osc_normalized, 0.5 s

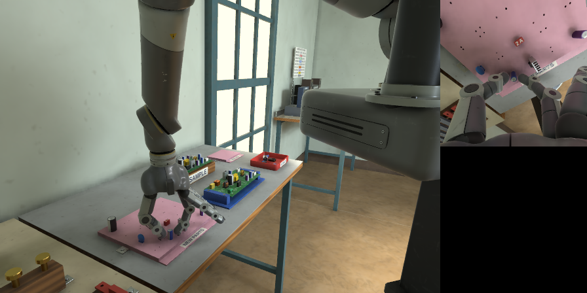R 325 400 30, 0 -5 -100, 11 -99 5, 18, tips 0 -22 176, 30 123 158, 0 19 178, -30 125 157. Base. Camera -321 455 419, 93 -26 -26, -27 -96 1

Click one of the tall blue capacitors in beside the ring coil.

[0.000, 0.000, 0.000, 0.000, 0.000, 0.000, 1.00, 0.000, 0.056, -0.012, 0.000, -0.006, 0.005, 0.000, -0.069, -0.021, 0.000, -0.003, 0.008, 0.000, 0.000, 0.000]
